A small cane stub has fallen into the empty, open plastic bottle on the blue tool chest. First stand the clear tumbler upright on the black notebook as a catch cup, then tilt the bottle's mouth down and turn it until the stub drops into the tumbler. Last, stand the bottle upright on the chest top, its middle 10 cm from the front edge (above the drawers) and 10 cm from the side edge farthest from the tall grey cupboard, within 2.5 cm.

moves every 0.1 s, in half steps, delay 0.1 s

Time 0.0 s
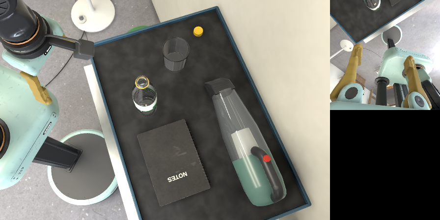C574 R448620304500600500456500410100e404562278

hold
R502506504502496496500
R508514512504490492500
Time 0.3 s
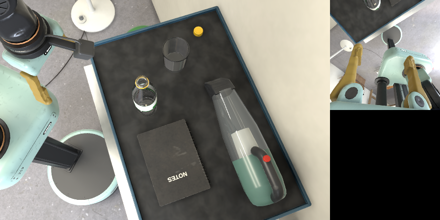C574 R448620304500600500456500410100e404562278

R514524522508484488500
R518532528510478482500
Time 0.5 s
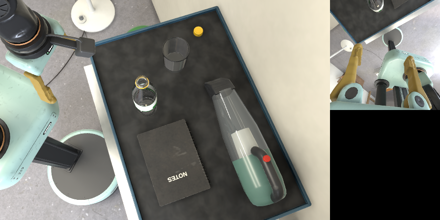C574 R449622306504600502461503408100e404562277

R520536534512476478500
R522536538512474478500
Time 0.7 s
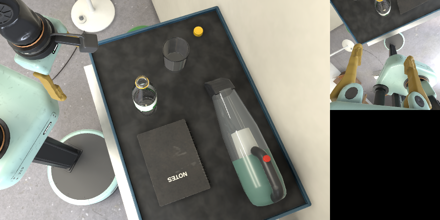C574 R451626309510599506469509405100e403562277

R522538540512472478500
R524538542512472476500
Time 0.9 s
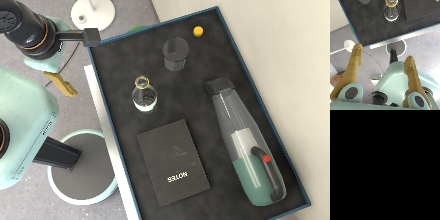C574 R454631313517598512480515403100e403562277

R524538544512474476500
R524536544512474476500
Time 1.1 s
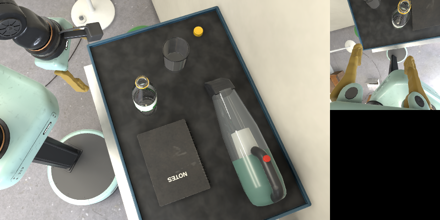C574 R456635318524595518491520402100e404562278

R526538544510472476500
R528538546510472474500
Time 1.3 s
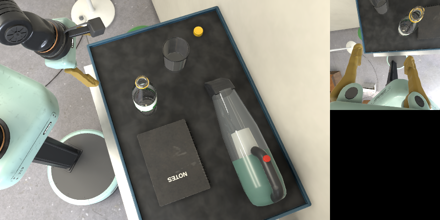C574 R459639323530592524503524403100e405562279

R528538548510474474500
R528538548510476474500
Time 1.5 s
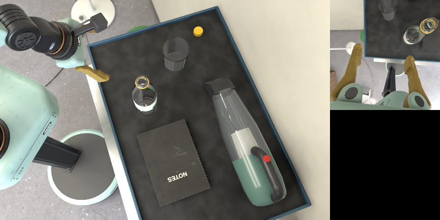C574 R461642326534590529512526404100e408563282

R524532544508478476500
R522526530506484480500
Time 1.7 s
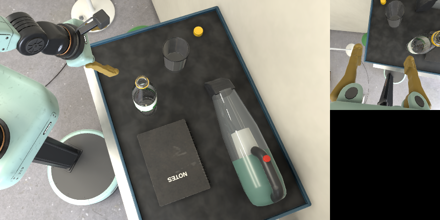C574 R464647332539585535523527407100e412564285

R520522522504490482500
R516520522502492484500
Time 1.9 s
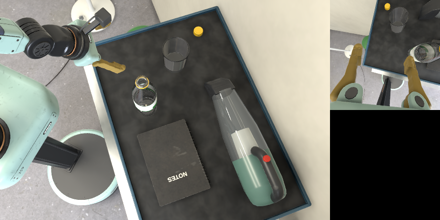C574 R467650335543581539531527409100e415565288

R522526528502494480500
R538538536500494472500
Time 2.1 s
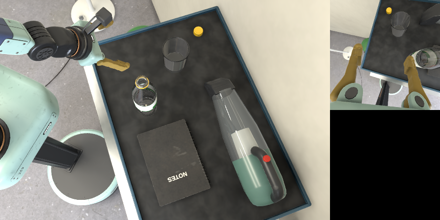C574 R469653338548577542536526410100e417567291

R548548538498496466500
R554550530494502464500
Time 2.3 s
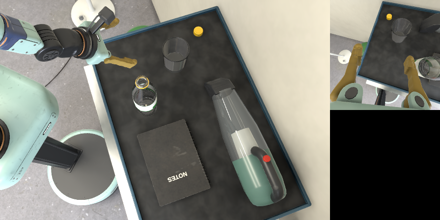C574 R474657343555572542541521411100e421570296

R552546516492508466500
R546538502490512472500
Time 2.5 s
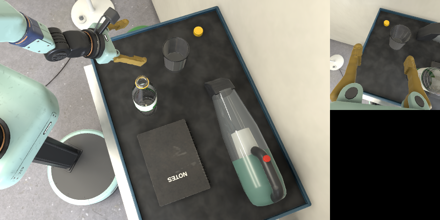C574 R480663346565565540542513410100e426577304

R538530490490514480500
R530522486490512486500
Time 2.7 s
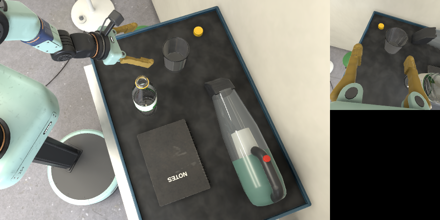C574 R485667346572560534539506408100e429583309

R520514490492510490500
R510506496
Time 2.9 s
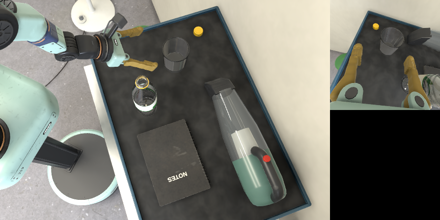C574 R488669344576558529535501406100e430587311

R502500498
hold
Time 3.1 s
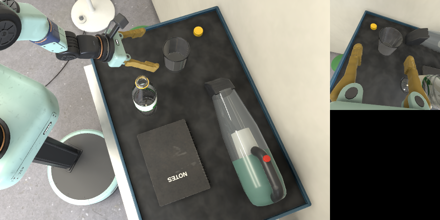C574 R488669344577557527534500406100e430589312

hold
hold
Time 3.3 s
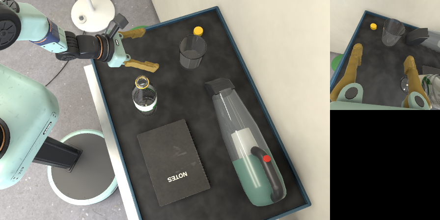C574 R488669344577557527533500406100e430589312

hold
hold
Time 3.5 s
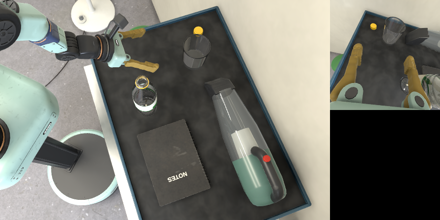C574 R488669344577557527533500406100e430589312

hold
R524506504502500498500
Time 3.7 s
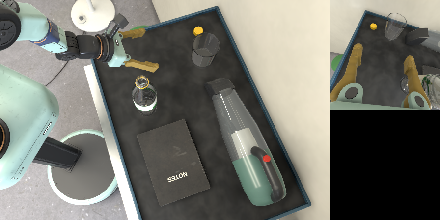C574 R488669344577557527533500406100e430589312

R550514508502502494500
R576520512502504492500
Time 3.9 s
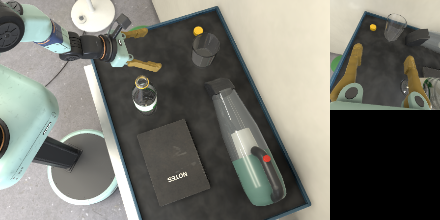C574 R492670345578556528533500406100e431590312

R592524516504504490500
R598524518504502488500
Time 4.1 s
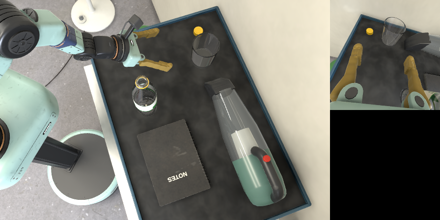C574 R500673346580554527532500405100e435595312

R596520516504500488500
R584518514504500490500
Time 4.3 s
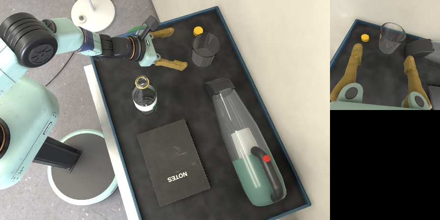C574 R511676348583550527531500405100e439603312

R570518512
R550516510502500496500
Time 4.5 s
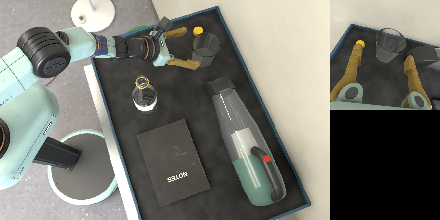C574 R520678350584547527531500405100e442612311

R534514508
R518508504
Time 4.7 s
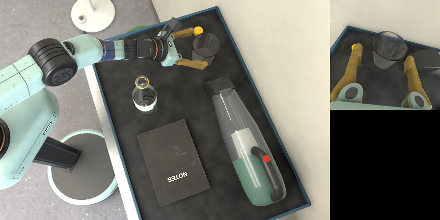C574 R525680351585546527531500405100e443620310

hold
R500498500
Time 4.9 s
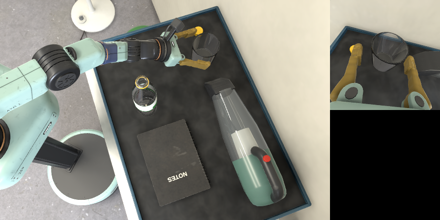C574 R526680351585546527531500405100e443624309

R500498500500500500460
R500498500500500500460
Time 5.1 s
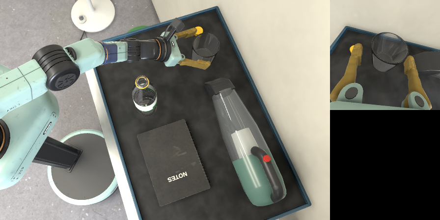C574 R526680351585546527531500405100e443624309

R500500500500500500460
hold
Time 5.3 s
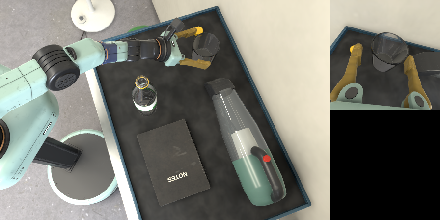C574 R526680351585546527531500405100e443624309

hold
R500498500500500500460
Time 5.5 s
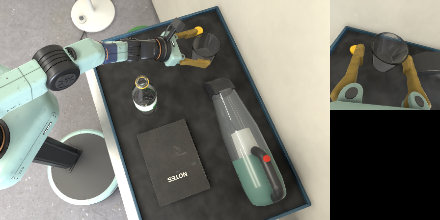C574 R526680351585546527531500405081e443624309

R500500500500500500460
R500500500500500500490
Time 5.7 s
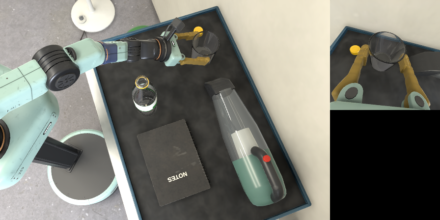C574 R526680351585546527531500405073e443624309

R500496500500500500490
R498478498500500500490
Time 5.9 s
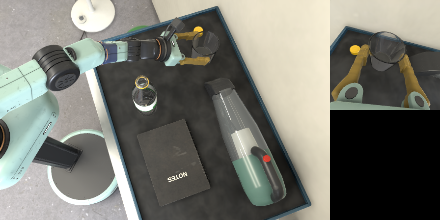C574 R526680351585546527531500405073e443625309

R496456498
R494442496
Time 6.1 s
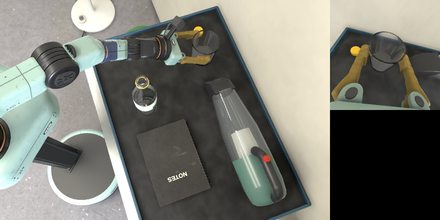C574 R526677351584546527531500405073e444622309

R490442494
R492462494
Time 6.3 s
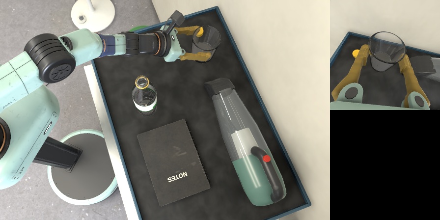C574 R526673351584546527531500405073e444615309

R498484498
hold
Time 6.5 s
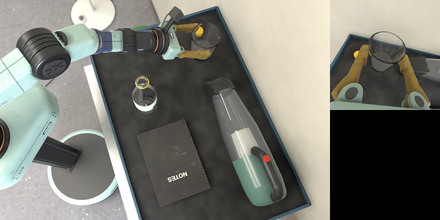C574 R525668350584546527531500405073e443610309

hold
hold
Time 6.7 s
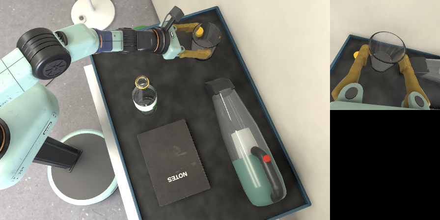C574 R525668351584546527531500405073e443610309

hold
hold
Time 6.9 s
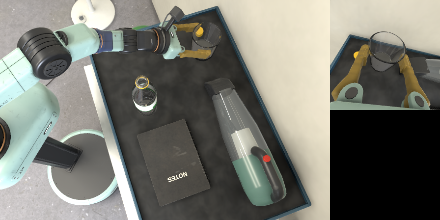C574 R525668351585546527531500405073e443610309

R498498498
R490502496
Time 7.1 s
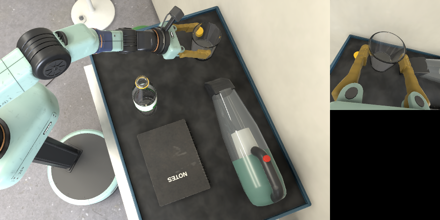C574 R525668351585546527531500405073e443610309

R476506492
R460514488
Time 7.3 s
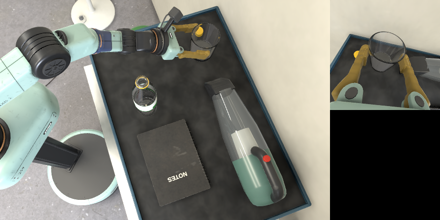C574 R524669350585546527531500405073e443609309

R450524484
R452532484
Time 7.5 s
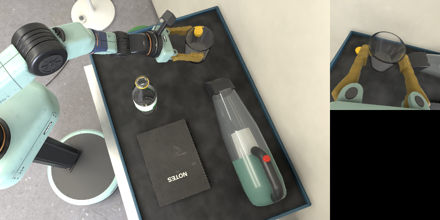C574 R519671349585546527531500405073e442607310

R462536486502502500500
R476536490
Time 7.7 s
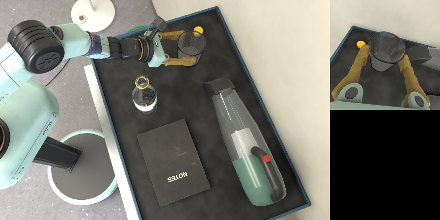C574 R515673348585545528531500405073e441606311

R490528494500500500500
R496518498500500500527
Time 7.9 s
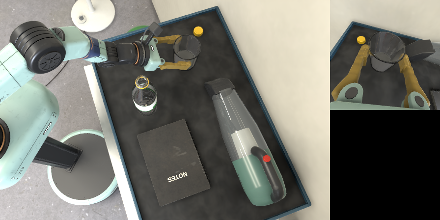C574 R512678346585545527530501405073e441608312

R498508498500500500500
hold
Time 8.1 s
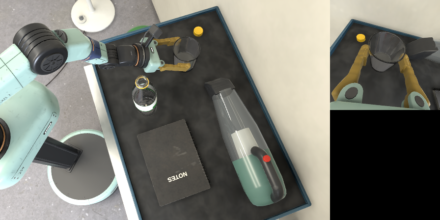C574 R512680346585545527530501405073e441610312

hold
R498498500
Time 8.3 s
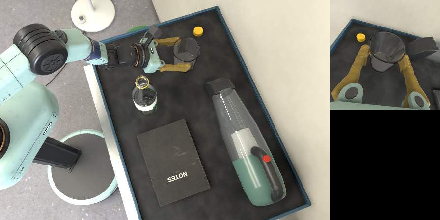C574 R512680346585545527530500405075e441611312

hold
hold
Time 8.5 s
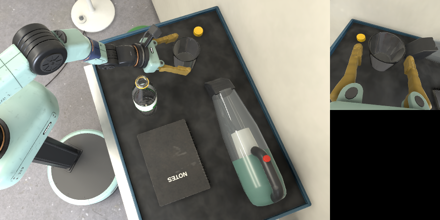C574 R512680346585545527530500405100e441610312

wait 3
R514502504
R526504510
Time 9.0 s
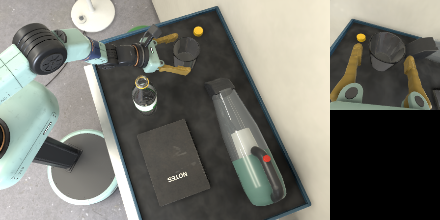C574 R512680346585545527530500405100e441610312

R526504510
R520504508500498500500
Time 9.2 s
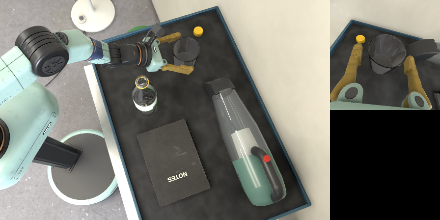C574 R514680347585545527530500405100e442613311

R512502504
hold
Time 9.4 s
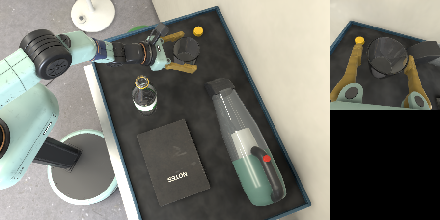C574 R517681349585545528531500405100e442615311

hold
R498498498500500500472
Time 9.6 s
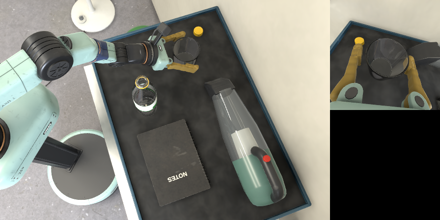C574 R518681349585545528531500405100e443615311

hold
R500500500
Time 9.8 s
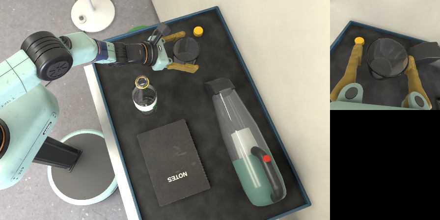C574 R517681349585545528531500405100e443615311

hold
hold
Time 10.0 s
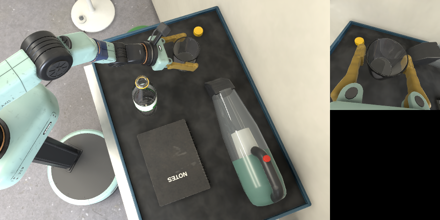C574 R517681349585545528531500405082e443615311

hold
R500498500
R500480500
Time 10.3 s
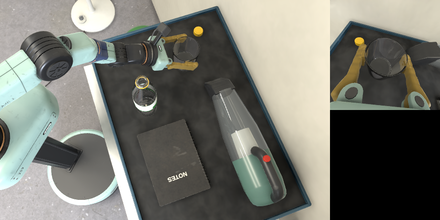C574 R517681349585545528531501405082e443615311

R500458500
R500442500
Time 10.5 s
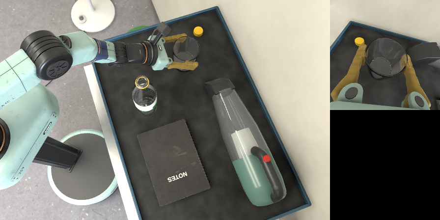C574 R517681349585546528531500405081e442614311

R500440498
R500462498
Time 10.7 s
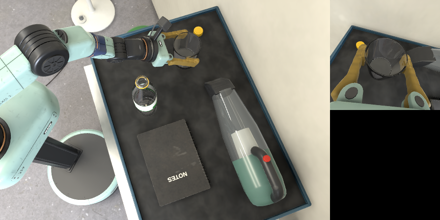C574 R518674349584546528531500405081e442608310

R500486498
hold
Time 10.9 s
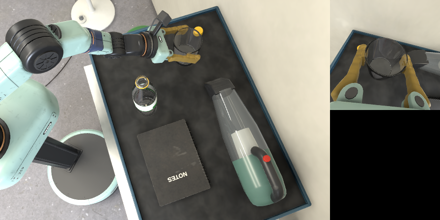C574 R518669349584546528531500405081e442604310

hold
R516484506
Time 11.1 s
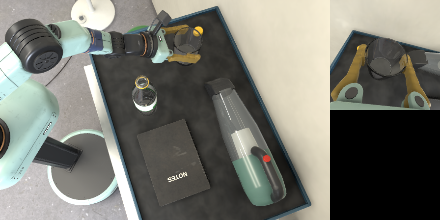C574 R518669349585546528531500405081e442604310

R536466508
R552450494498500500500
